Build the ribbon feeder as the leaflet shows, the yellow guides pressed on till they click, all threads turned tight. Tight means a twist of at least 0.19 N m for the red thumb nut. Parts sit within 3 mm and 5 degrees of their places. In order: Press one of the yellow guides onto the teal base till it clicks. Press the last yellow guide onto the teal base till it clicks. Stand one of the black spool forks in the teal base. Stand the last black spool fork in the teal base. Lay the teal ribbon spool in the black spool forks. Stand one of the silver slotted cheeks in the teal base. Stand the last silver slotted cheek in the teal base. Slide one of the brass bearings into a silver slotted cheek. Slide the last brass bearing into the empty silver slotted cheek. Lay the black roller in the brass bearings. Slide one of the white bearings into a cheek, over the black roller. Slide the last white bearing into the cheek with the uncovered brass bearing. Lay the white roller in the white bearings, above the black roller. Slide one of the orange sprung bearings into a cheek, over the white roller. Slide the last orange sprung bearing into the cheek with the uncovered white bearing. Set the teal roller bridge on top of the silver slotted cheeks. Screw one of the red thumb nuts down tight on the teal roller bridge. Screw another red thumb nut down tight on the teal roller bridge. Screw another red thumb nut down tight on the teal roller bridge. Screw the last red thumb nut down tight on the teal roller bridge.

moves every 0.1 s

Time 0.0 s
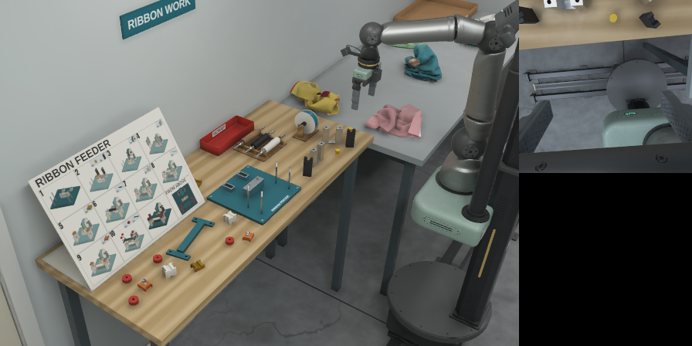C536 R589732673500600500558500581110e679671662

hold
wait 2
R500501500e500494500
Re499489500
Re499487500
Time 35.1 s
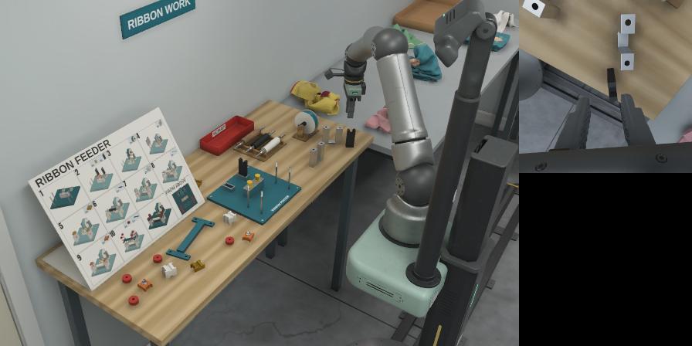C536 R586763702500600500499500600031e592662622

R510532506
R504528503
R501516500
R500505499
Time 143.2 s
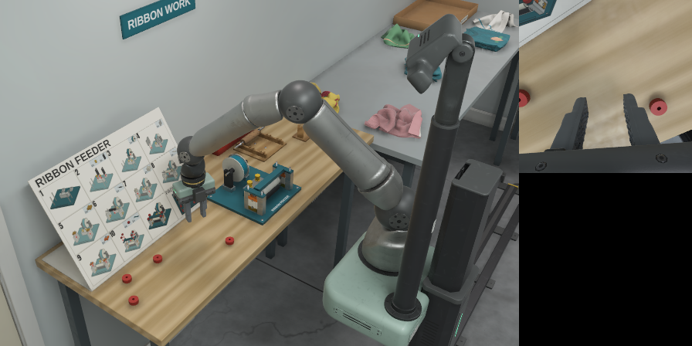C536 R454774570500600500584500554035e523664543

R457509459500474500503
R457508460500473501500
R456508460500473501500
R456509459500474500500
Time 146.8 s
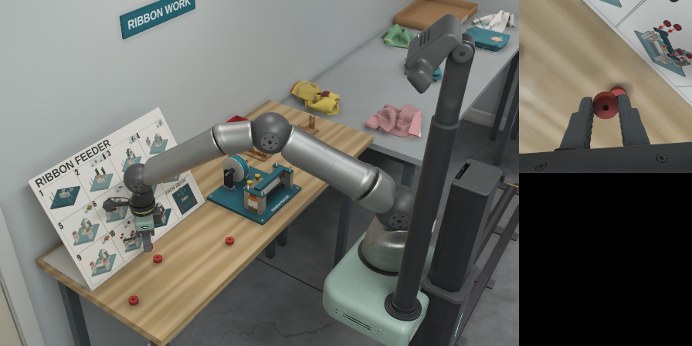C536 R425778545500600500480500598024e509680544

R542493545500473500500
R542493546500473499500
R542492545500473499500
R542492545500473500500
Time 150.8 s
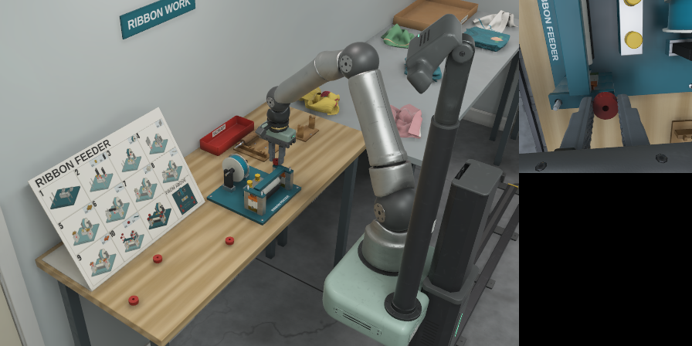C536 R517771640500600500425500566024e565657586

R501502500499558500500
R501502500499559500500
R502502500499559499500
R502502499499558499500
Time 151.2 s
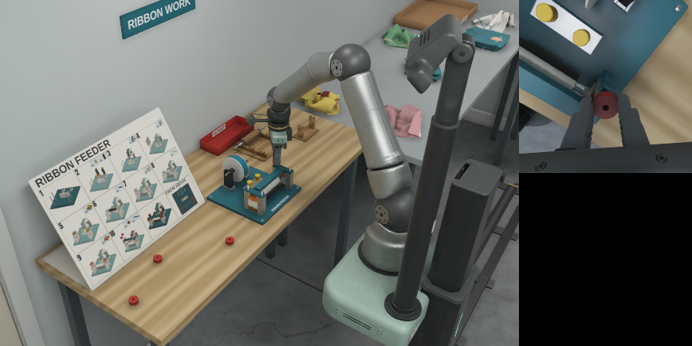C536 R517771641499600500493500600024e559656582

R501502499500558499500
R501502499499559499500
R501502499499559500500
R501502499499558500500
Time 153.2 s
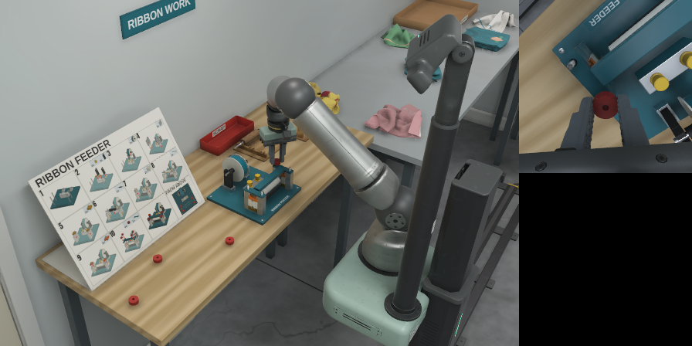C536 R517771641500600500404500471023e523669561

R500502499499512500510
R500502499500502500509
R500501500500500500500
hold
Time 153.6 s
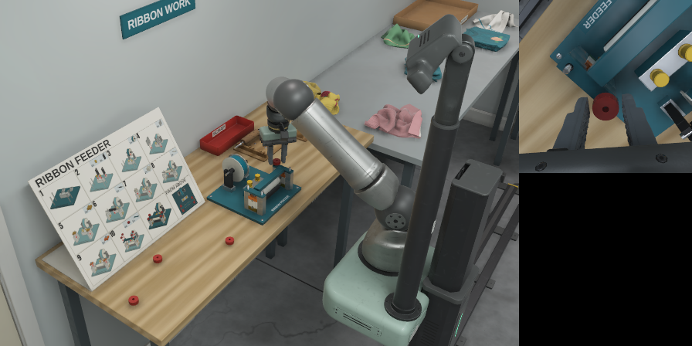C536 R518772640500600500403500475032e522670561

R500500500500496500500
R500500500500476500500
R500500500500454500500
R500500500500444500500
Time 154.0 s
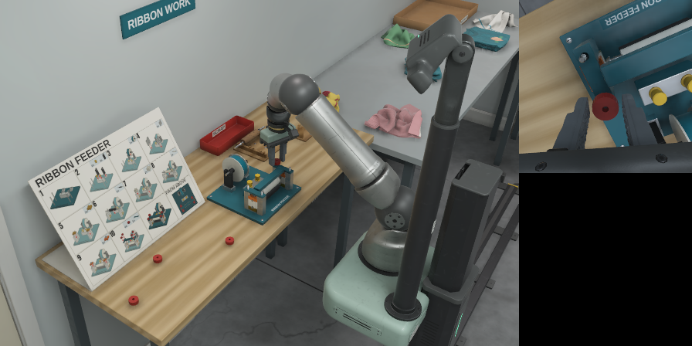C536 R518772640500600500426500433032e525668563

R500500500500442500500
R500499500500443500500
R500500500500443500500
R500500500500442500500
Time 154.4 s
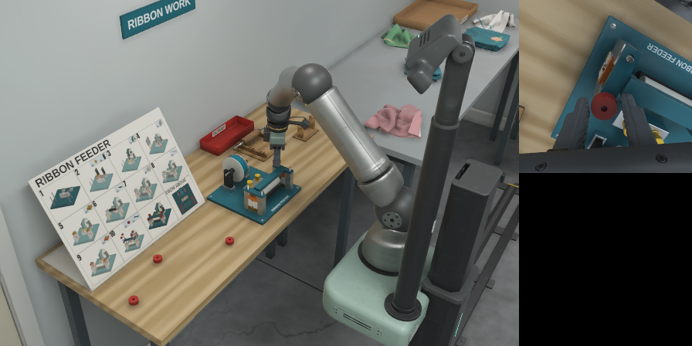C536 R518772640500600500506500400032e533663567

R500500500500442501500
R500500500500443501500
R500500500500443500500
R500500500500442500500
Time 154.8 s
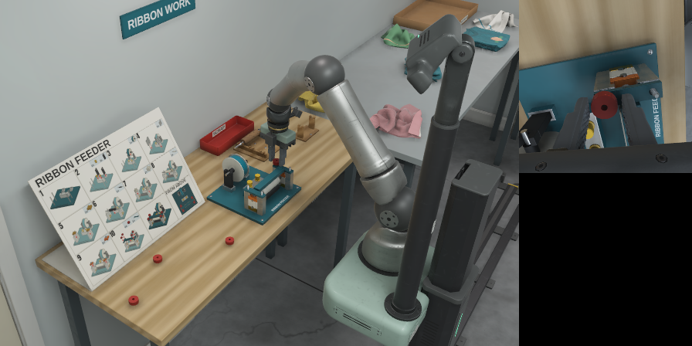C536 R517772640500600500581500442032e541659571

R500499500500442500500
R500500500500443500500
R500500500500443500500
R500500500500443500500e511498508
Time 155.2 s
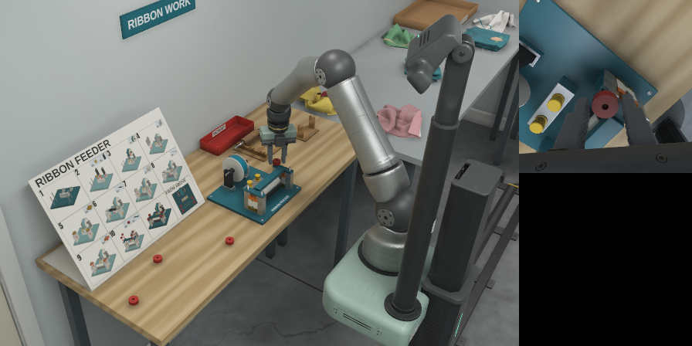C536 R518771640500600500596500527032e548657576

R500500500500443500500
R500500500500442500500
R501500500500442500500
R500500500500443500500
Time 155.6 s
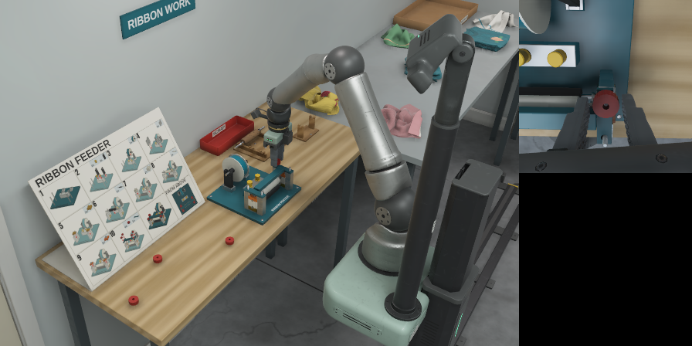C536 R518772640500600500539500592032e554657579

R499500500500443500500
R500500500500443500500
R500500500500443500500
R500500500500442500500
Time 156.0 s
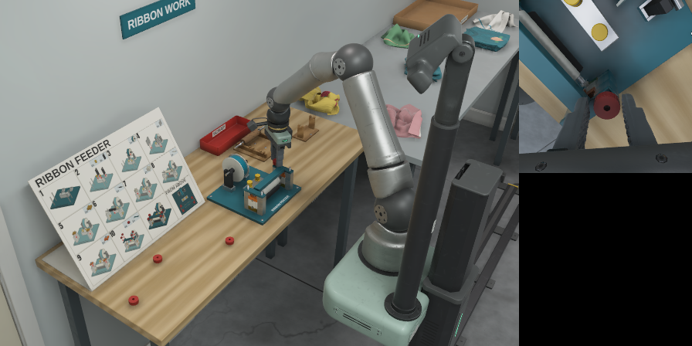C536 R517772640500600500454500589032e560657584

R500500500500442500500
R500500500500443500500
R500500500500443500500
R500501500500442500500
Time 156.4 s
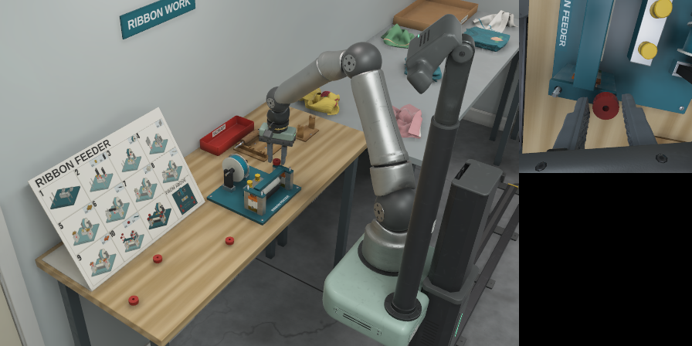C536 R517771640500600500402500520032e567658588

R500501500500442500500
R500500500500443500500
R500500500499447500497
R500500500499467500500
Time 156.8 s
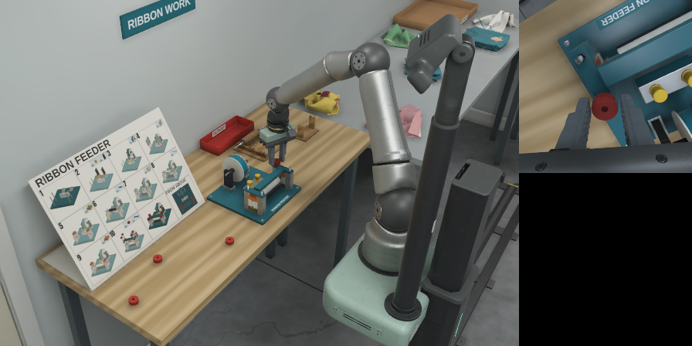C536 R517772640501600500418500442029e573660593

R500500500500489501488
hold
hold
hold
R500500499500525500492
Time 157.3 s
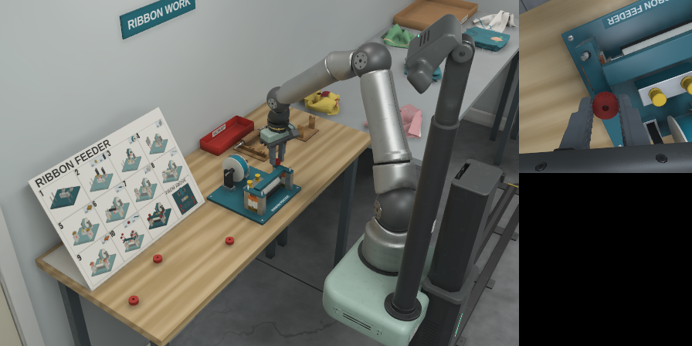C536 R517772641500600500421500439025e574660594

R500500499499550500500
R500500499499558500500
R500500499500558500500
R500500499500558500500
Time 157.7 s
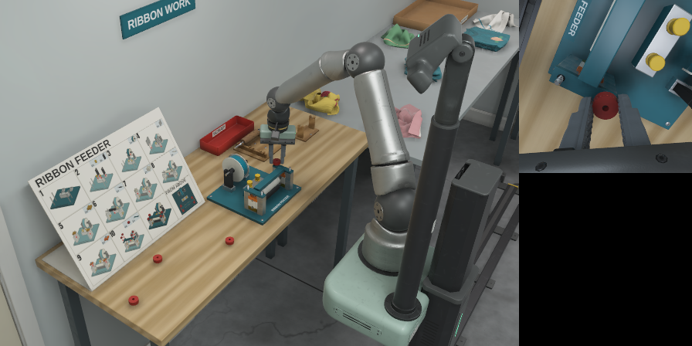C536 R517772641500600500401500516025e568658589

R500500499500559500500
R501500499500559500500
R501500499499558500500
R501500499499558500500
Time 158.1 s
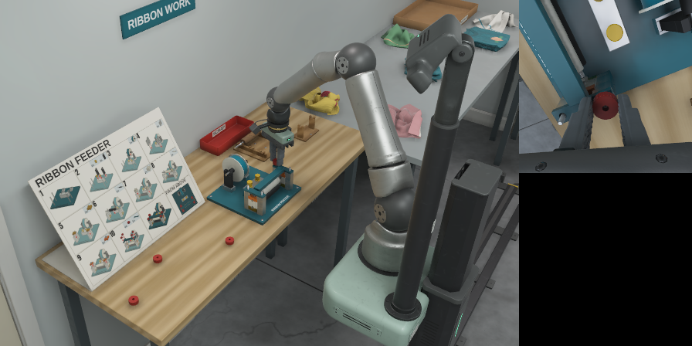C536 R517772641500600500451500587025e562657585

R501500499500558500500
R501500499500558499500
R501500499499558499500
R501500499499558500500
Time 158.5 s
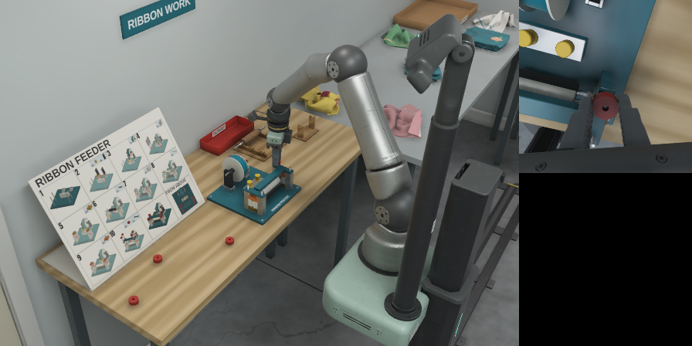C536 R517772641500600500537500593025e556657581

R501500499499558500500
R501500499499558500500
R501500499499558499500e482503488
R501500498499558500500
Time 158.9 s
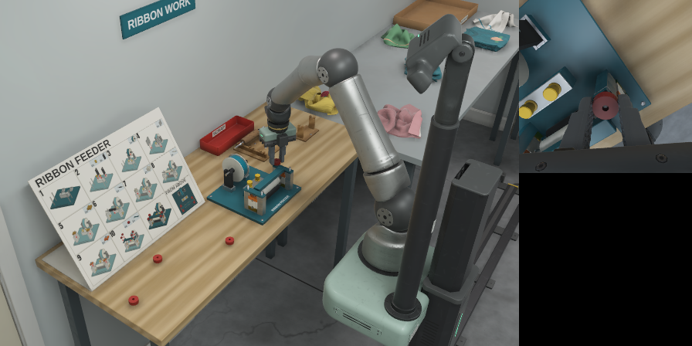C536 R517772641500600500595500530025e549657576

R500500498500558500500
R500500498499558500500
R500500499499558500500
R500500499499558500500
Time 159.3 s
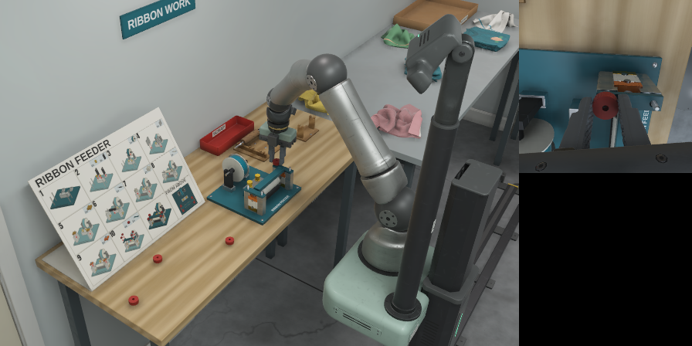C536 R517772641500600500583500445025e542659572

R500500499500558500500
R500500499500558499500
R500500499499558499500
R500500499499558500500
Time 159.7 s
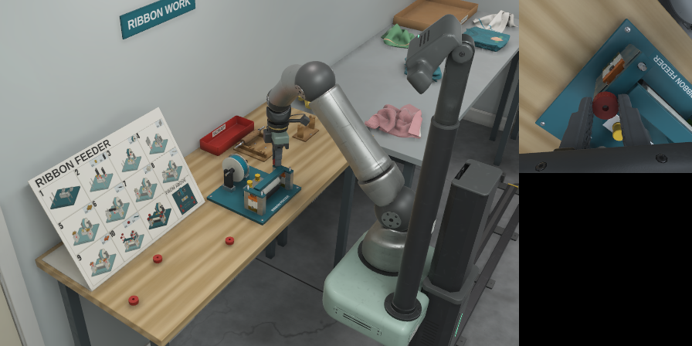C536 R518772641500600500509500400025e534662568

R500500499500557500500
R500500499500557500500
R500500499500558500500
R500500499499558500500
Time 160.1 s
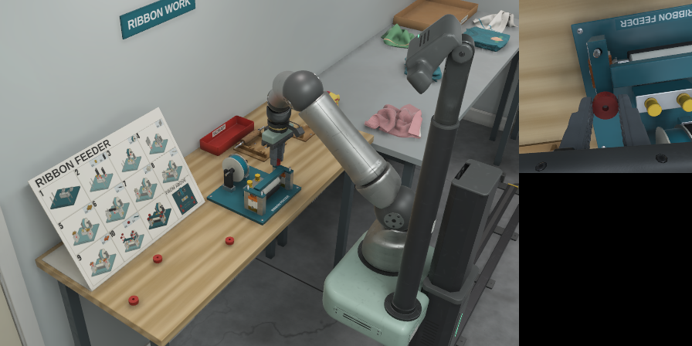C536 R517772641499600500428500431025e527667563

R500500499499553499500e480515490
R500500499500533499500
R500500499500511500510
R500500499500501500507
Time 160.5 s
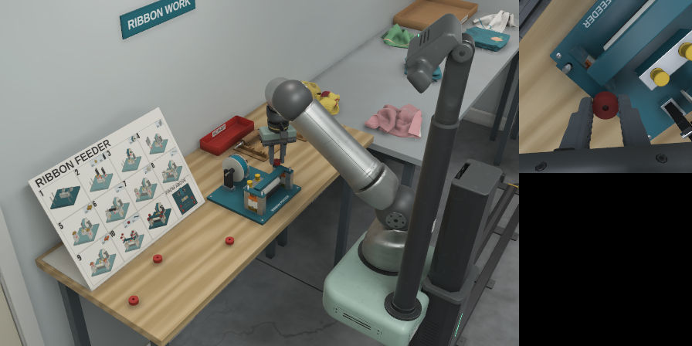C536 R517772641500600500403500476026e521671561

hold
hold
R501500501500496500500
R500500500500475500500
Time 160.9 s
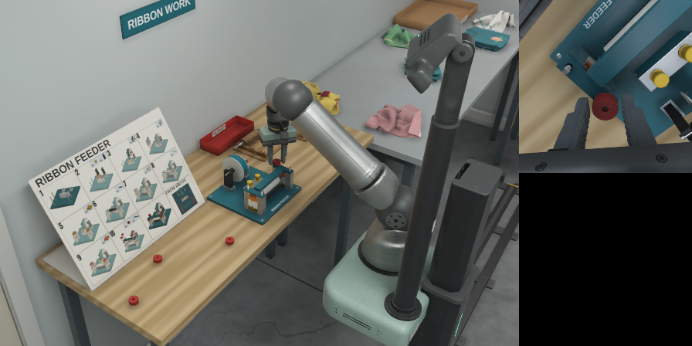C536 R518772640500600500404500473032e522670561

R500500500500453500500
R501500500500444500500
R500500500500443500500
R500500500500442500500
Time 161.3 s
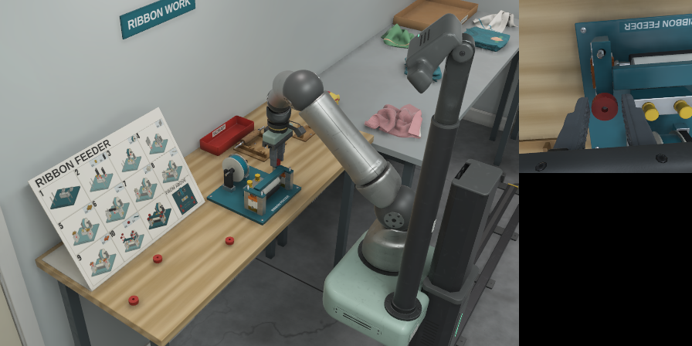C536 R518772640500600500452500412032e529665565

R500500500500442500500
R500500501500443500500
R500500500500443500500
R500500500500443500500
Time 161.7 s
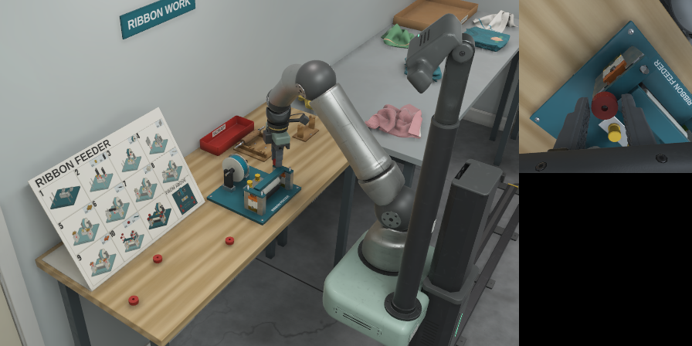C536 R518772640500600500538500408032e537661569

R500499500500443500500
R500500500499442500500
R500500500499442500500
R500500500500443500500
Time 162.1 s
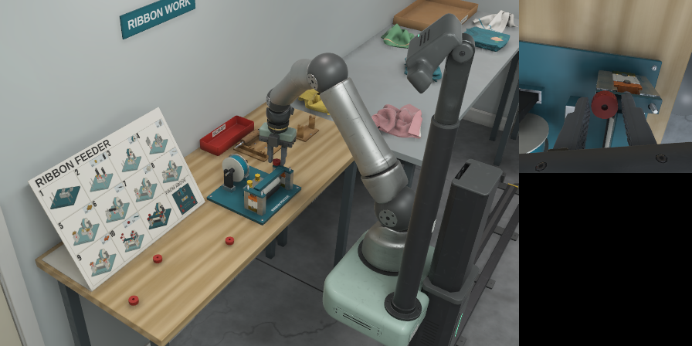C536 R518772640500600500596500472032e544658574

R500500500500443501500
R500500500500443501500
R500500500500443500500
R500500500500442500500
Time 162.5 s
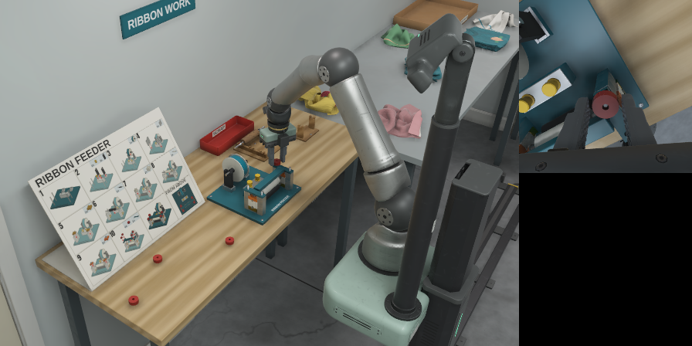C536 R517772640500600500582500557032e551657578

R500500500500442500500
R500500500500443500500
R500500500500443500500
R500500500500443500500
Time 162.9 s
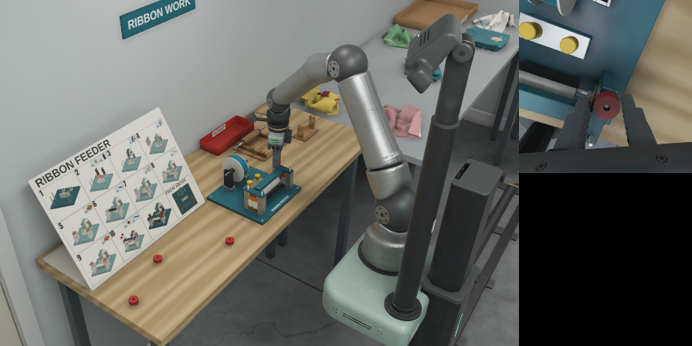C536 R517772640500600500507500600032e558657582

R500500500500443500500e511501507
R500500500500442500500
R500500500500442500500
R501500500500443501500
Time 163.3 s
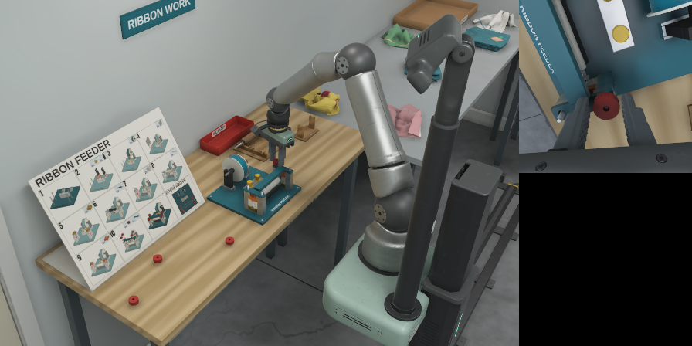C536 R517772640500600500427500568032e563657586

R500500500500443501500
R500500500500443500500
R500500500500443500500
R500500500500442500500
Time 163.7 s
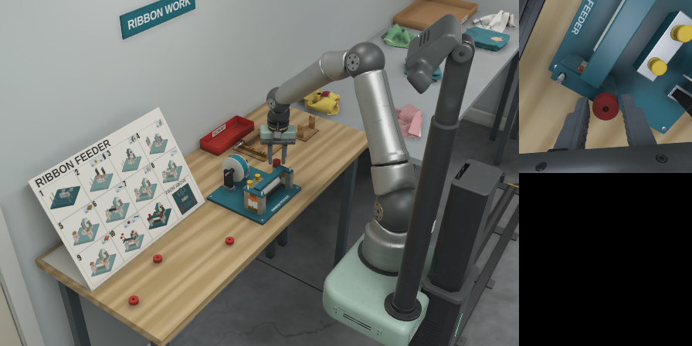C536 R517772640500600500401500487032e570659591

R500500500500446500497
R500500500500467500500
R500500500500490500489
hold
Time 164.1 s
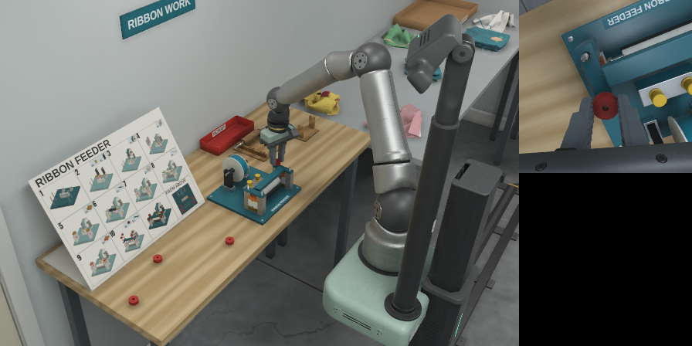C536 R518772640500600500421500439023e574660594

hold
hold
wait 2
R500501500500524500500
R500501500500549500500
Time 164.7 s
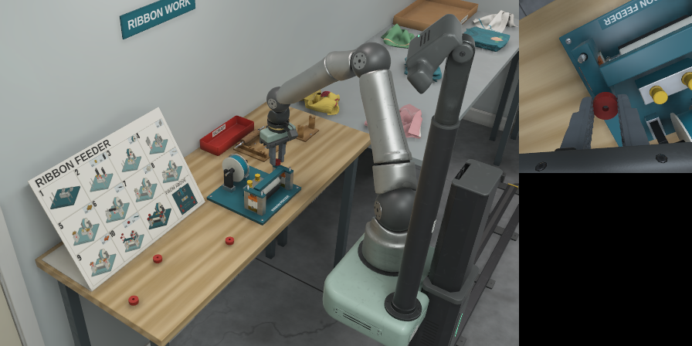C536 R518772640500600500412500452023e573660593

R500501500500557500500
R500501500500558500500
R500501500500558500500
R500501500500558500500
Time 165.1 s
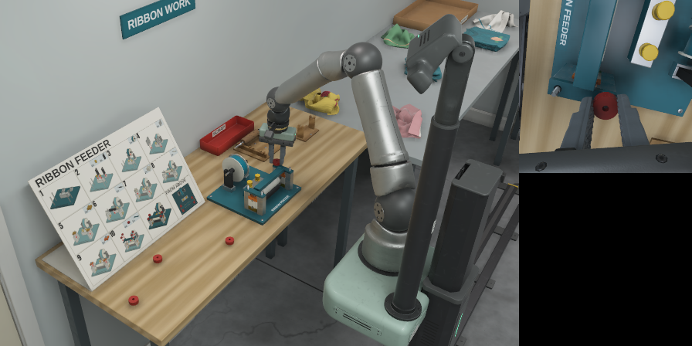C536 R517772640500600500407500538023e566658588

R501501500500558500500
R501501500500557500500
R501501499500557499500
R501501499500558499500
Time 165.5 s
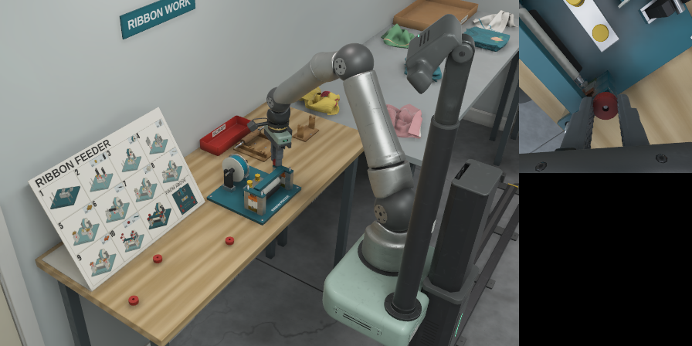C536 R517772641499600500461500592023e560657584

R501501499499558499500
R501501499499557500500
R501501499499557500500
R501501499499558499500
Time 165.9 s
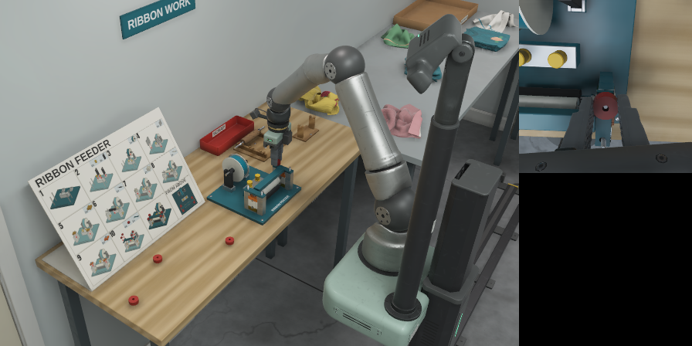C536 R517772641499600500556500583023e554657580

R501501498499558499500
R501501498499557500500
R501501498499557500500
R501501498499558500500e482504488
